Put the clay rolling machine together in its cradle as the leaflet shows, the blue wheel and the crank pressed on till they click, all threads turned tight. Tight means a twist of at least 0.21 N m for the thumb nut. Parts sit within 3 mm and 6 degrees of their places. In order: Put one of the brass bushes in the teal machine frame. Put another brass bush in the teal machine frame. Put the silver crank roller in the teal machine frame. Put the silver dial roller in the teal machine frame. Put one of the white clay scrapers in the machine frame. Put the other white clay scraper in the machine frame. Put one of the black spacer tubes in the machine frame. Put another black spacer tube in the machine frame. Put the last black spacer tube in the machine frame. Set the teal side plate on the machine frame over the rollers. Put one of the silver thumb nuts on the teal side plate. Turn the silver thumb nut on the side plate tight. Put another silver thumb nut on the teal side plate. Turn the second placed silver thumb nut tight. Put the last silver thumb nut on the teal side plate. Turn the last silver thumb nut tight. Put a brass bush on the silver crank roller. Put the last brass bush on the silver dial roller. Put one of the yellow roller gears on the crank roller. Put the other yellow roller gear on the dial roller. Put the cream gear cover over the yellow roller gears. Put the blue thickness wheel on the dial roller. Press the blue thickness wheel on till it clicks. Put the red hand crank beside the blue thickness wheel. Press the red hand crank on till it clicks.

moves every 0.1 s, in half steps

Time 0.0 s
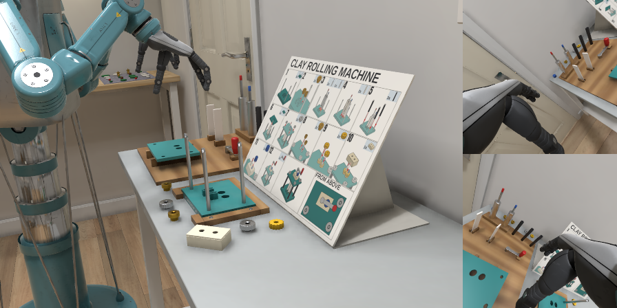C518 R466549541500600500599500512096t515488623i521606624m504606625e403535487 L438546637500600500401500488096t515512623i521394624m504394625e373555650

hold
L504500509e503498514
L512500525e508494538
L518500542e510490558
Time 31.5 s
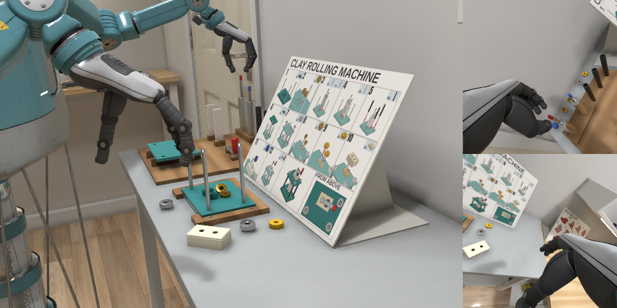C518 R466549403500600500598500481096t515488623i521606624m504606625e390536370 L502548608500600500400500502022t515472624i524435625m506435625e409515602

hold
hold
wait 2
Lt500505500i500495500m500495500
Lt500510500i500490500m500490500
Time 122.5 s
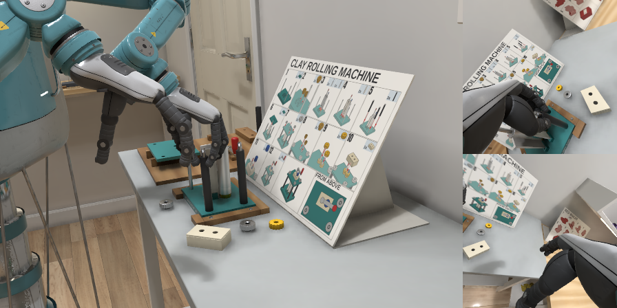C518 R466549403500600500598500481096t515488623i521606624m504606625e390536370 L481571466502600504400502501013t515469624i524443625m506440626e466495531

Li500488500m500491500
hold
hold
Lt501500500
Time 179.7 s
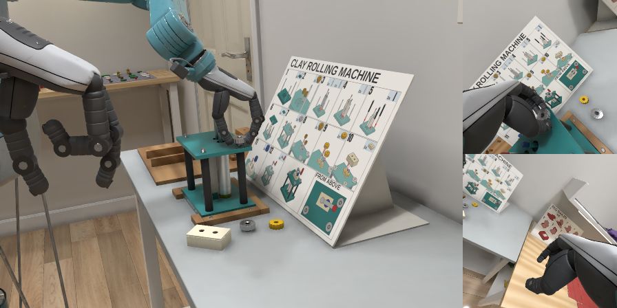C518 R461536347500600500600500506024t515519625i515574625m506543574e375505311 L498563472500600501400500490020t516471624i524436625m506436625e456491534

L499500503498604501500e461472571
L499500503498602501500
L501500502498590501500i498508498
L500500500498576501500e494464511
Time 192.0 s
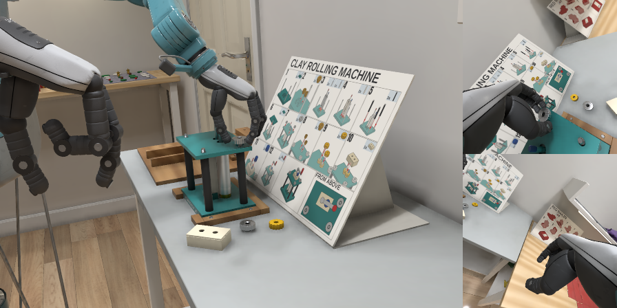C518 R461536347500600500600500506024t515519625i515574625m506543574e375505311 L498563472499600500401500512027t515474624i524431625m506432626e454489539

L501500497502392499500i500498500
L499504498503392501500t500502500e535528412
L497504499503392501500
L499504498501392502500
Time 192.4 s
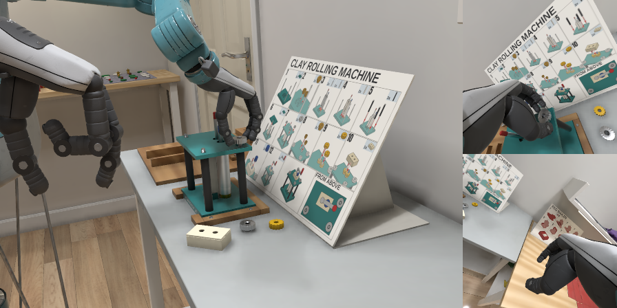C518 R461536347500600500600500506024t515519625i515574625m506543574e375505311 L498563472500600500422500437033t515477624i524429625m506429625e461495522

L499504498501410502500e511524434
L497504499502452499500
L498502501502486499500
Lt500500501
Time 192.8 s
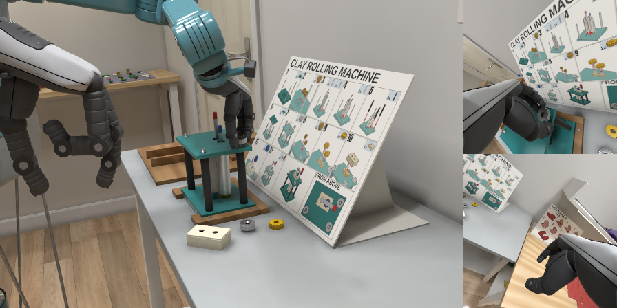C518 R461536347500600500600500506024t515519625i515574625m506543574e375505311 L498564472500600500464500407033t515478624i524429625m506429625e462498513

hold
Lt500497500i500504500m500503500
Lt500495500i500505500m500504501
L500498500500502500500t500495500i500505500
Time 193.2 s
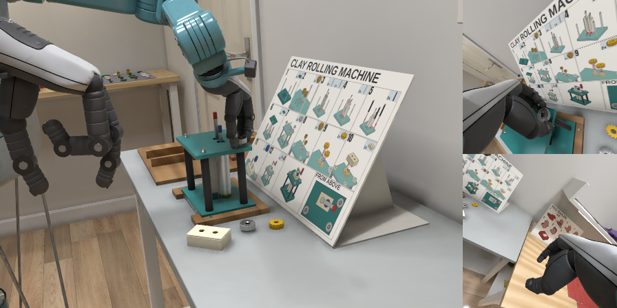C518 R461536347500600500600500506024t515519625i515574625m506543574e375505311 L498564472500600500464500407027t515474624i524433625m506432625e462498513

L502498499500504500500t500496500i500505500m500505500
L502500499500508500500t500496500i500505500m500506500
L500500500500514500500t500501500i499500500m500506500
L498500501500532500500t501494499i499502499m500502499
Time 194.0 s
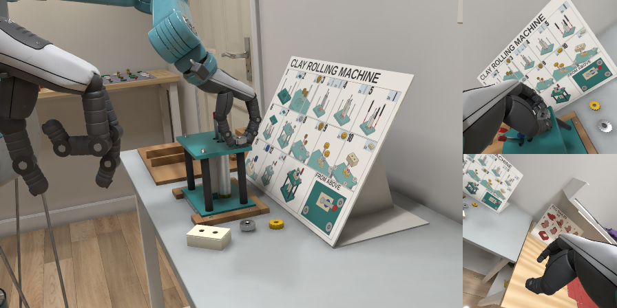C518 R461536347500600500600500506024t515519625i515574625m506543574e375505311 L498564472500600500414500448020t516471624i523435625m506436625e459493527

L500500500500602500500t500484495
L501500502498600501500t500483495i499509498m500507498e463472576
L501500502498600501500m500507497
L500500500500598500500i499509497
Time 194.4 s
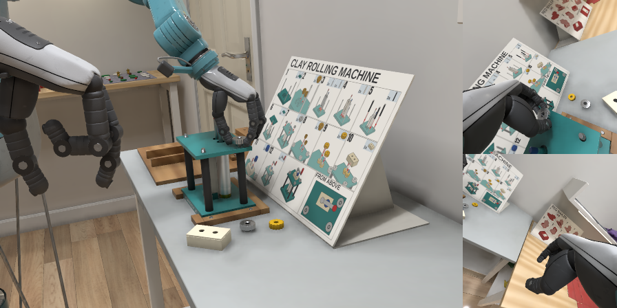C518 R461536347500600500600500506024t515519625i515574625m506543574e375505311 L498564472500600501405500531019t516470624i524435626m506436625e452487542

L500500500498590501500e481468529
L498500501499580503500
L500500500498554501500
L502500499499524498500
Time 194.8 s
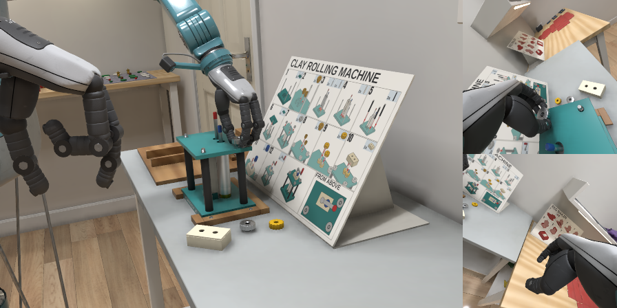C518 R461536347500600500600500506024t515519625i515574625m506543574e375504311 L498564472500600500430500572019t515470624i524435625m506436625e450481545

L500498500
hold
Lt500486496i498508498
L500498500t500494498i499504499m500503499
L500496500500498500500t500501500i501500500m500499500
L497496499501474502500i500499500m500499500
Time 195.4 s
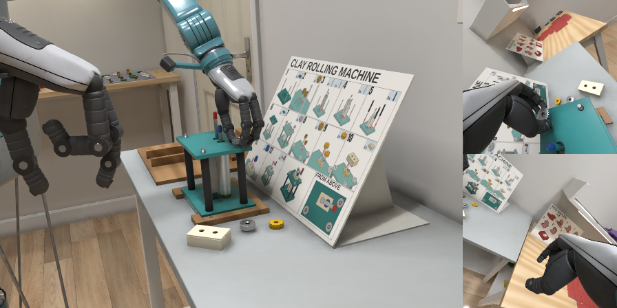C518 R461536347500600500600500506024t515519625i515574625m506543574e375504311 L498564472500600500431500572021t515471624i525434625m506435625e450481545

L497498499501438502500t500501500i500498500m500498500
L500498500500414500500t500502500i500498500m500498500
L502498499499400498500t500504500i500496500m500497500
L501500497499394498500t500505500i500496500m500496500e534528444
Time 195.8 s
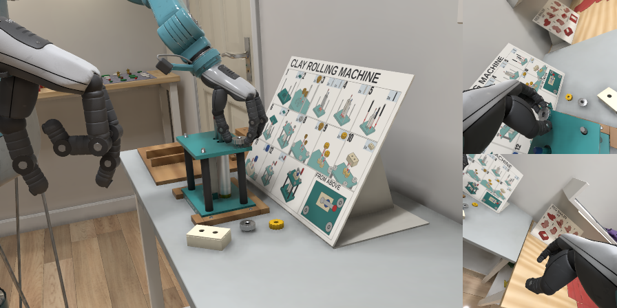C518 R461536347500600500600500506024t515519625i515574625m506543574e375504311 L498563472499600500403499522027t515474624i525431625m506432625e452488543

L501500497500392500500i499498500m500497500
L502500499502392499500i499499500
L497502499502392499500e535526412
L497504499503392501500
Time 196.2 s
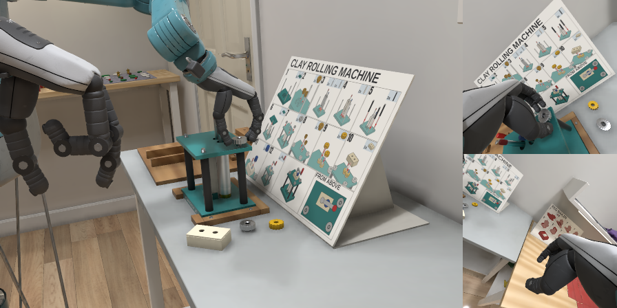C518 R461536347500600500600500506024t515519625i515574625m506543574e375504311 L498563472500600499416500445033t515477624i524429625m506429625e459494527

L499504498501392502500
L499504498501410502500
L497502499502452499500e507510463
L498500501502486499500
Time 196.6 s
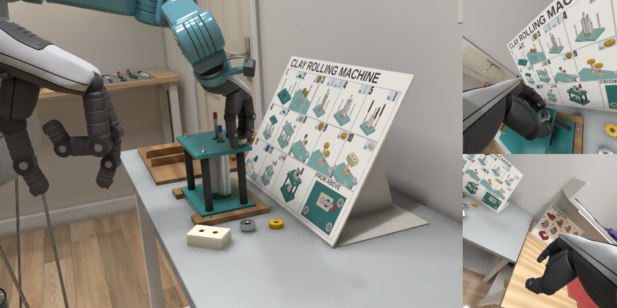C518 R461536347500600500600500506024t515519625i515574625m506543574e375505311 L498564472500600500463500407033t515477624i524429625m506429625e462499513

L500500500
hold
Lt500496500i500505500m500505500
Lt500495500
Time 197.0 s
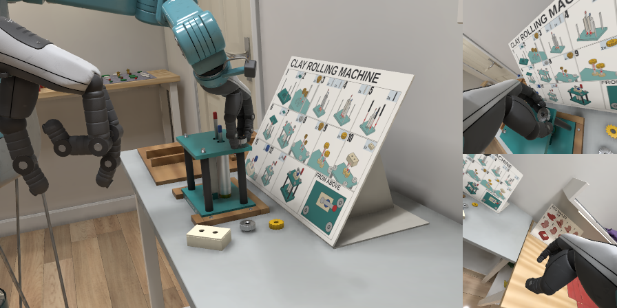C518 R461536347500600500600500506024t515519625i515574625m506543574e375505311 L498564472500600500464500407031t515476624i524430626m506430625e462499513

L501500502500502500500i500505500m500505500
L501500502500504500500t500496500i500505500m500505500
L500500500500508500500t500499500i500506500m500505500
L500500500500514500500t500501500i500501500m500505500
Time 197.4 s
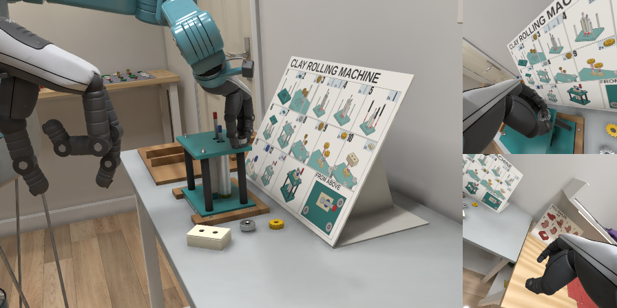C518 R461536347500600500600500506024t515519625i515574625m506543574e375505311 L498564472500600500460500408022t515473624i524436626m506436626e462499514

L500500500498532501500t500495499i499503499m500502499
L499500498498566501500t501487497i499506498m500504498
L499500498500594500500t501485496i499507498m500505497e487472565
L500500500500604500500
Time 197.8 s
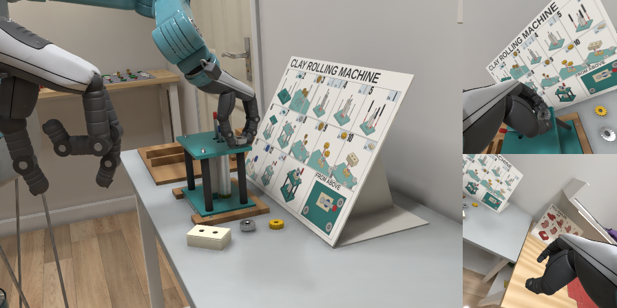C518 R461536347500600500600500506024t515519625i515574625m506543574e375505311 L498564472500600500419500442020t516471624i524436626m506436625e460495523

L500500500500604500500t501486496i499508497m500507497e471470582
L500500500500604500500t501484495i499509497
L500500500498604501500t501483495m500508497e462474575
L500500500498604501500i498509497
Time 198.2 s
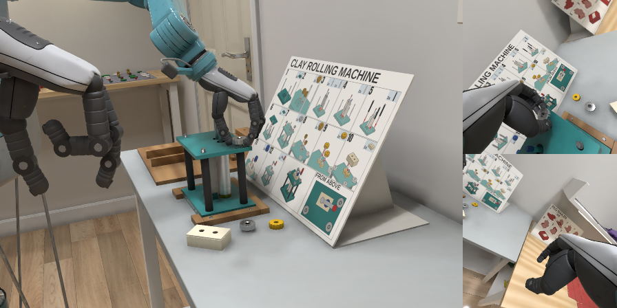C518 R461536347500600500600500506024t515519625i515574625m506543574e375504311 L498564472500600501401500516019t516471624i524436625m506437625e454489540

L498500501498598501500
L498500501498586501500e484468525
L497500499499576503500e500452504
L497500499499566503500e514446482
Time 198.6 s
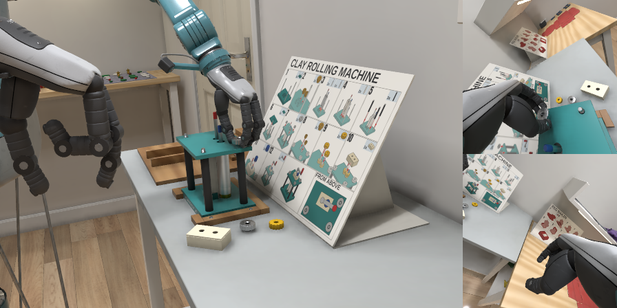C518 R461536347500600500600500506024t515519625i515574625m506543574e375504311 L498564472500600500430499571019t515470624i524435625m506436625e450482546

L498500501500552500500
L501500502500542500500
L500500500500538500500e503512497
L500500500500538500500
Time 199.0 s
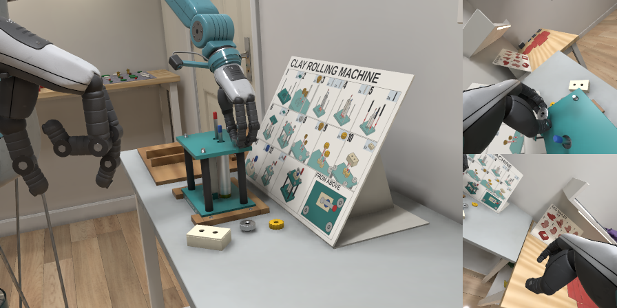C518 R461536347500600500600500506024t515519625i515574625m506543574e375505311 L498564472501600500455500589019t516470624i524435625m506436625e452477543

L500500500501544502500e493558509
L500500500503562501500e496570500
L501500502500578500500
L501500502498590501500
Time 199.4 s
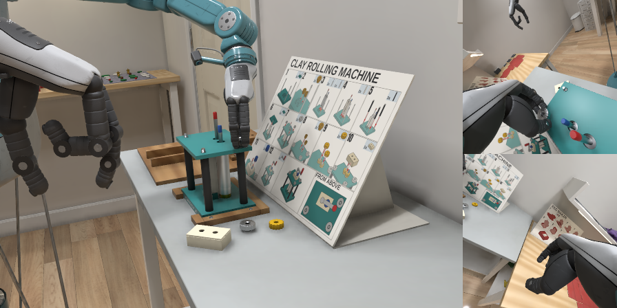C518 R461536347500600500600500506024t515519625i515574625m506543574e375504311 L498564472500600501494499600019t516470624i524435625m506436625e452490542

L500500500500598500500t500485495
L500500500499604498500
L500500500499606498500e541510396
L500500500502604499500
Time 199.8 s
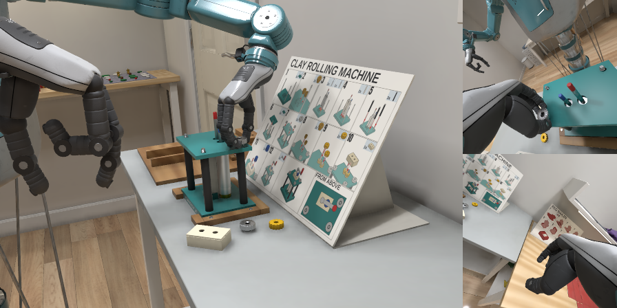C518 R461536347500600500600500506024t515519625i515574625m506543574e375505311 L498564472500600499571501570019t515471624i524436625m506436625e460496524

L500500500502604499500e529498380
L501498502502578499500
L501498502502536499500
hold
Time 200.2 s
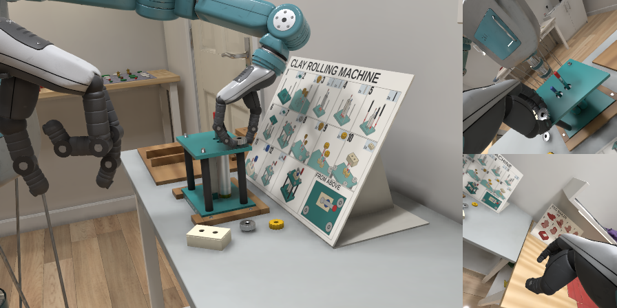C518 R461536347500600500600500506024t515519625i515574625m506543574e375505311 L498564472500600499595500532019t515471624i524436625m506437625e464496506

hold
Li499509498
L501496502t500493498i500504499m500504498
L501494502500492500500t500501500i499500500m499500500
L501496502500456500500i499499500m500499500
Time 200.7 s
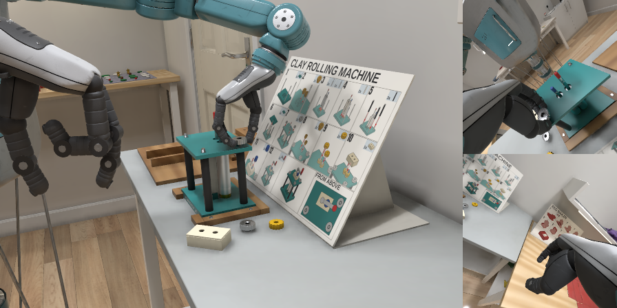C518 R461536347500600500600500506024t515519625i515574625m506543574e375505311 L498564472500600500594500534021t515472624i524435626m506435626e464496507

L501498502500416500500t500502500i500499500m500499500e487490593
L501498502500396500500t500502500i500498500m500498500
L501498502500392500500t500503500i500497499m500498499
L500498500500392500500t500504500i500495499m500495499e456482607
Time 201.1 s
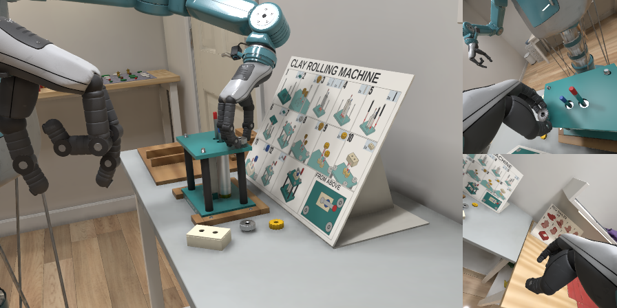C518 R461536347500600500600500506024t515519625i515574625m506543574e375505311 L498564473500600501559499581026t515474624i524433626m506432626e459494529

L498500501497394499500i500495499
L497498499497406499500i500497500m500497500
L497498499498418501500i500500501e476464544
L499500498498428501500e491448521
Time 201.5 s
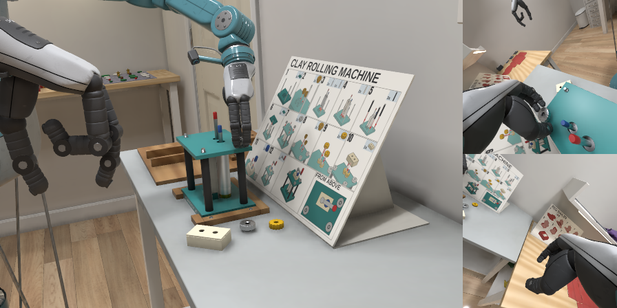C518 R461536347500600500600500506024t515519625i515574625m506543574e375504311 L498563473500600501489499599034t514477624i524428625m506428625e451487543

L499500498497440499500
L499498498499452498500
L497498499500458500500e506458489
L498500501499460503500
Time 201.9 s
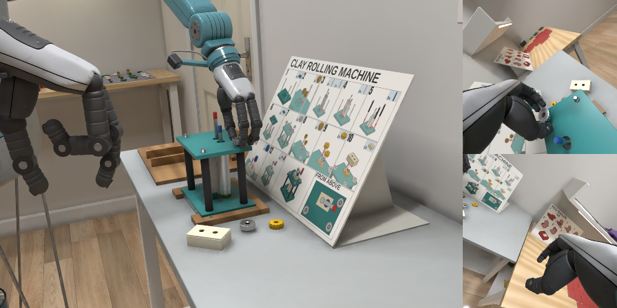C518 R461536347500600500600500506024t515519625i515574625m506543574e375504311 L498563472501600501450500587033t514477624i524429626m506428625e452477543

L497502499499458503500
L498502501500446500500
L503500501500430500500
L504498500499418498500e505536492
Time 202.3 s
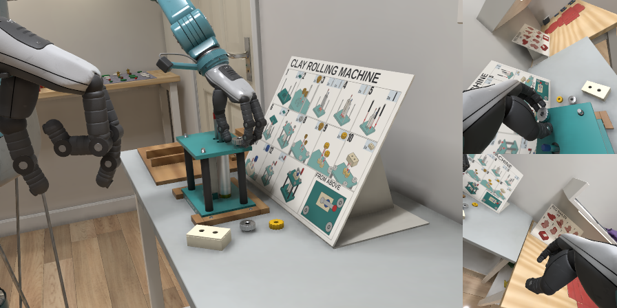C518 R461536347500600500600500506024t515519625i515574625m506543574e375504311 L497564473499600501422499563033t515477624i524429626m506428625e450483545

L504498499499406498500
L501498497499396498500e533526447
L499500498500392500500
L501500497502392499500
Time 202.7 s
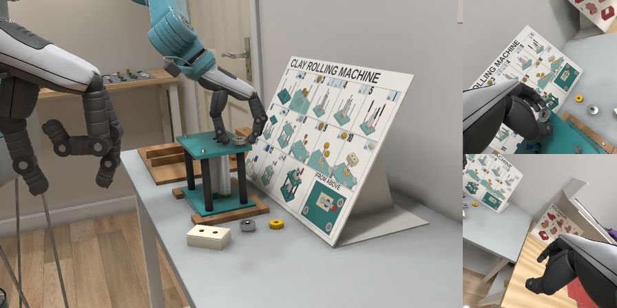C518 R461536347500600500600500506024t515519625i515574625m506543574e375505311 L498563472500600499400500496033t515477624i524429626m506428625e456489536

L500502500503392501500e535526414
L499504498501392502500
L499504498501394502500
L499504498503404501500e512526427
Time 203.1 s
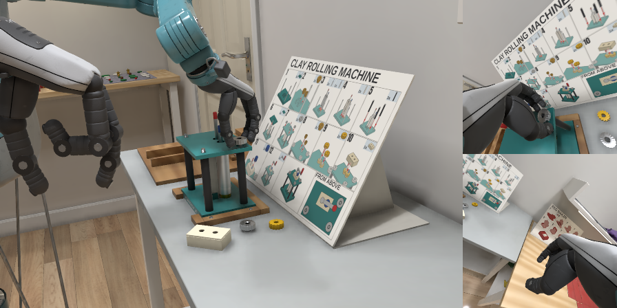C518 R461536347500600500600500506024t515519625i515574625m506543574e375505311 L498564472500600499441499419033t515477624i524429626m506428625e462495518

L499502498503442501500
L500500500500480500500
hold
hold
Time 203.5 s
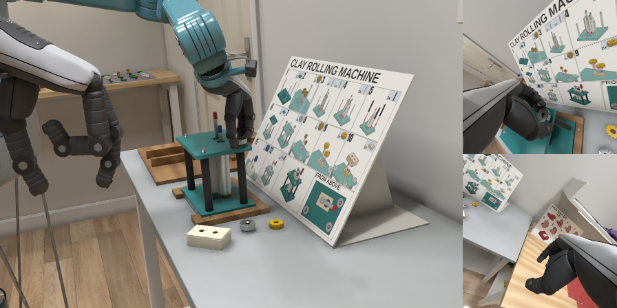C518 R461536347500600500600500506024t515519625i515574625m506543574e375504311 L498564472500600500464500407033t515477624i524429626m506428625e462497513

Lt501498501i500504500m500503501
L499500498t501496501i500506500m500505501
Li500506500m500505500
Lt500495500i500506500m500506500
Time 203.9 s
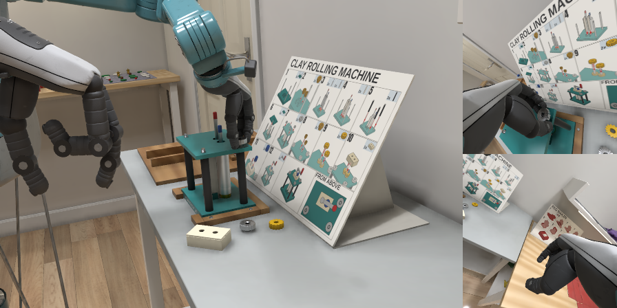C518 R461536347500600500600500506024t515519625i515574625m506543574e375504311 L498564472500600500464500407026t515474625i524434626m506432626e462497513

Lt500494500i500501500m500506500
Lt500499499m500506499
Lt500493498i499506498m500504498
Lt501483495i498512497m500508496
L500500500500504500500t502479493i498513496m500510495
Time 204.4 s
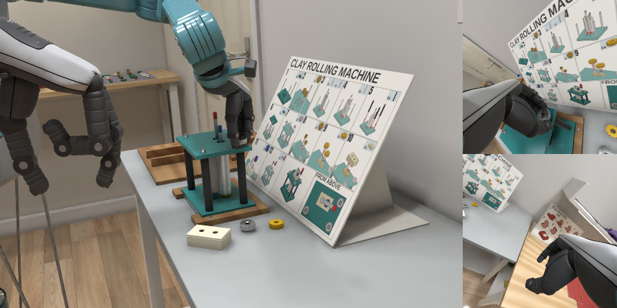C518 R461536347500600500600500506024t515519625i515574625m506543574e375504311 L498564472500600500464500407021t515472624i524435626m506436626e462497513

L500500500500516500500
L500500500500534500500
L500500500500564500500
L500500500500588500500e490472562
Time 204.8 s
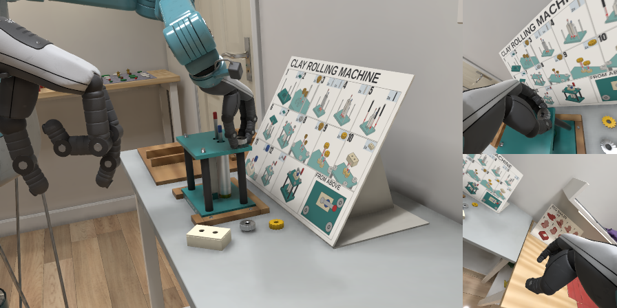C518 R461536347500600500600500506024t515519625i515574625m506543574e375504311 L498564472500600500440500420019t516471624i524436625m507437625e462495518

L500500500500598500500t502479493
L500498500500600500500t502476492i498513496m499510496
L500498500498600501500t502473490i498514495m499512495e468472579
L500500500498598501500t502472490i498515495
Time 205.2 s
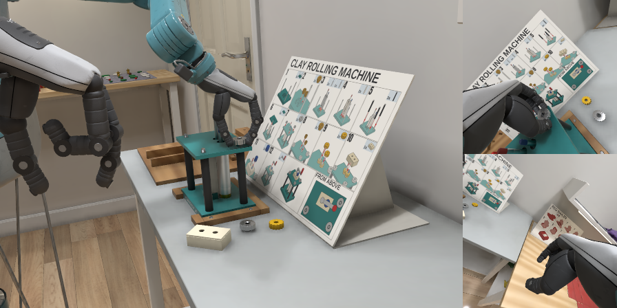C518 R461536347500600500600500506024t515519625i515574625m506543574e375505311 L498564472500600500402500482019t516471624i524436625m506437625e457489534

L500500500500600500500i497515495e465472565
L498500501500598500500
L498500501498590501500
L498500501499584503500e495456508
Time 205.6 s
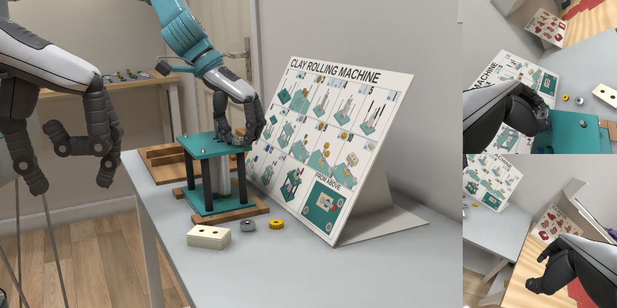C518 R461536347500600500600500506024t515519625i515574625m506543574e375505311 L498564472500600501414500551018t516470624i524436626m506437625e450484545

L500500500498560501500
L500498500497526499500
L500498500500506500500
hold
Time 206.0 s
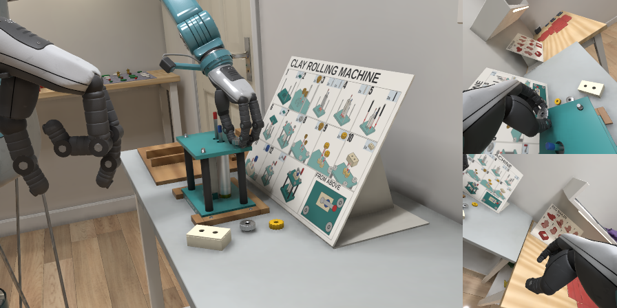C518 R461536347500600500600500506024t515519625i515574625m506543574e375505311 L498564472501600500431501572018t516470624i524436626m506436625e451479545

Lt501475491
L500498500t500488497i499508498m500506498
L500496500t501500500i500499500m500500501
L498496501501480502500t500501500m500499500
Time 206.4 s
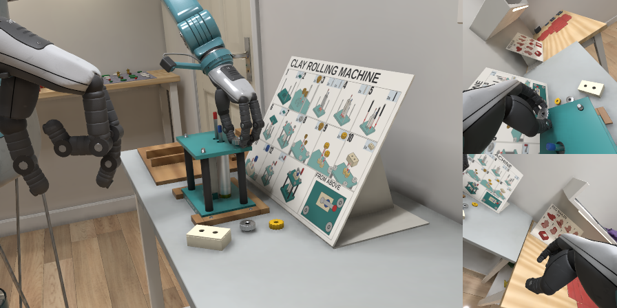C518 R461536347500600500600500506024t515519625i515574625m506543574e375505311 L498564472500600500430500571022t516471625i524434626m506435626e451478544

L497498499501448502500t500501500i500498500m500498500
L498498501500424500500t500501500i500499500m500498499
L500498500499410498500t500503500i500497500m500498499
L501500497499398498500t500506500i499494499m500495499
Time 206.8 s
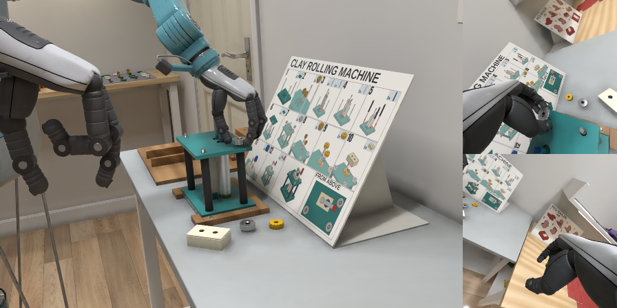C518 R461536347500600500600500506024t515519625i515574625m506543574e375505311 L498563472500600500402500521027t516474625i524431626m506432625e451486544

L501500497502394499500i499496499m501496500e539524434
L502500499502392499500
L500502500502392499500e536524415
L497504499501392502500i500501500
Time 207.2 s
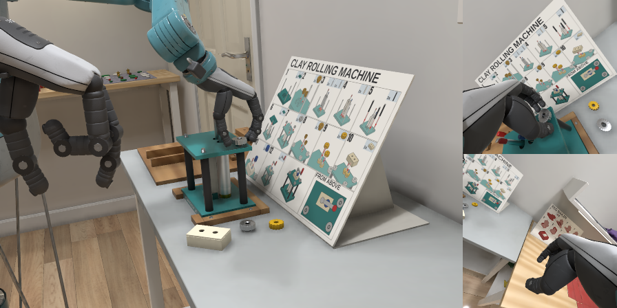C518 R461536347500600500600500506024t515519625i515574625m506543574e375505311 L498563472500600499417500444034t516478625i523428625m507429625e459492528

L499504498501392502500
L499504498503398501500e515528421
L497502499503434501500t499500500
L497500499502474499500
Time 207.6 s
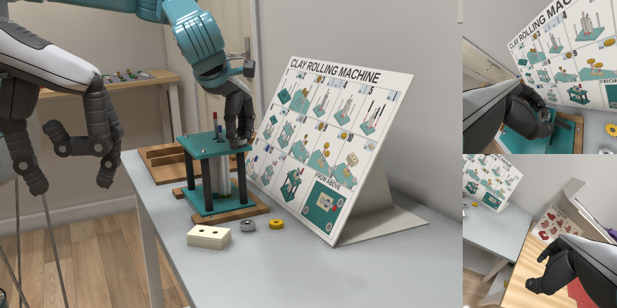C518 R461536347500600500600500506024t515519625i515574625m506543574e375505311 L498564472500600500464500407034t515478625i523429625m507429625e462498513

hold
L501502502
Lt500497500i500501500m500503500
Lt500494500i500504500m500505500
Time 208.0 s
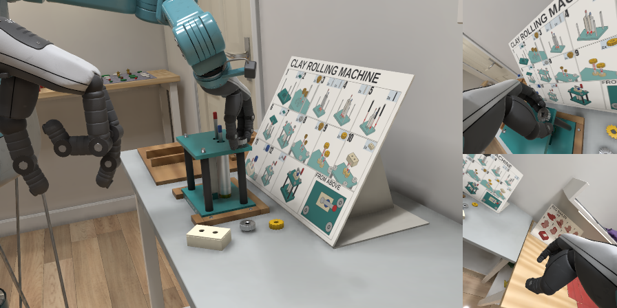C518 R461536347500600500600500506024t515519625i515574625m506543574e375505311 L498564472500600500464501407031t515476625i523430625m507430626e462498513

Lm500506500
Lt500495500i500504500m500506500
Lt500495500i500504500m500506500
Lt500500499i500504501m500501500
Lt500498499i501500500m500502499
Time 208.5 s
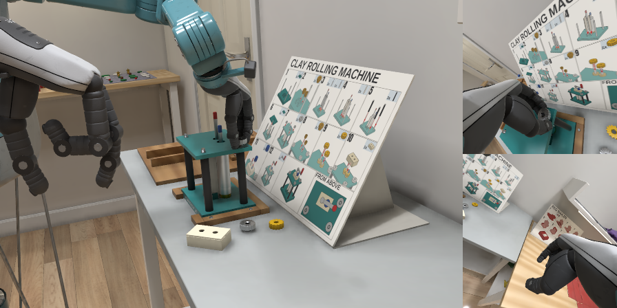C518 R461536347500600500600500506024t515519625i515574625m506543574e375504311 L498564472500600501464501407023t515473625i524435626m507435626e462498513

Lt501488497i500504498m500506497
Lt502477493i499509496m499511495
Lt503470489i498513496m499514494
L500498500500502500500t503472489m499514494
L500498500500514500500
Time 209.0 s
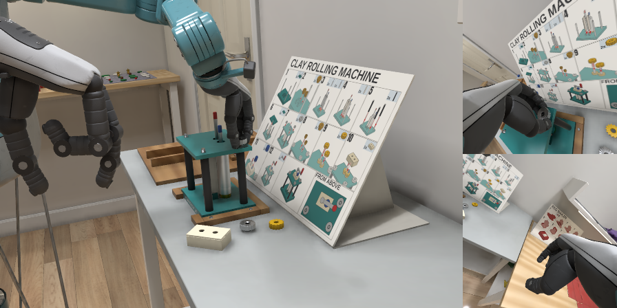C518 R461536347500600500600500506024t515519625i515574625m506543574e375505311 L498564472500600500462500407018t515470624i524435625m506437625e462498513

L503498501498530501500
L503498501498558501500
L503498501500584500500e490472562
L503498501500598500500
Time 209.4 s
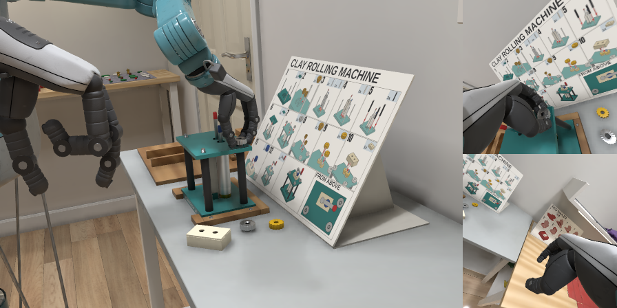C518 R461536347500600500600500506024t515519625i515574625m506543574e375505311 L498564472500600500423500436018t515470624i524436625m506437625e461495521

L501498502500600500500
L501498502497600499500e469470581
L502498499498602501500
L502498499500602500500
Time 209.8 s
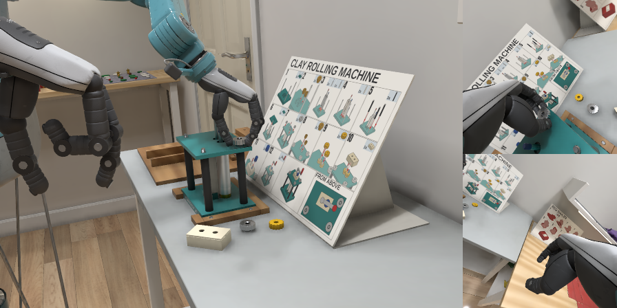C518 R461536347500600500600500506024t515519625i515574625m506543574e375505311 L498564472499600501400499505018t516470624i524436625m506437625e455489537

L500498500500600500500e468472555
L500498500498594501500
L497500499498586501500
L499498498498566501500e503462497
